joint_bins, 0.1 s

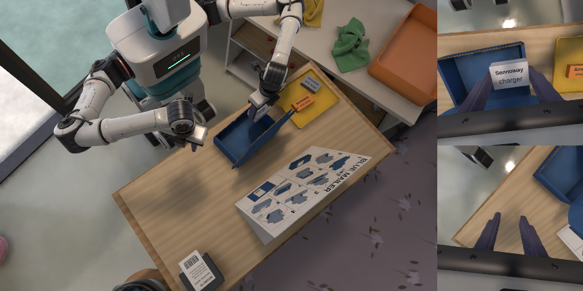R joints 125 38 -95 95 -61 104 -63, 424 -175 222, 0 0 -100, 84 54 0, 40. L joints 120 31 -103 91 -64 93 -121, 464 141 154, 0 1 -100, -2 100 1, 73. Torso joints 209. Base. Camera 682 -303 1113, -20 23 -95, 64 77 5

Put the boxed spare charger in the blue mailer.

128 128 128 128 128 128 128 80 127 125 128 127 128 127 131 129 128 128 128 128
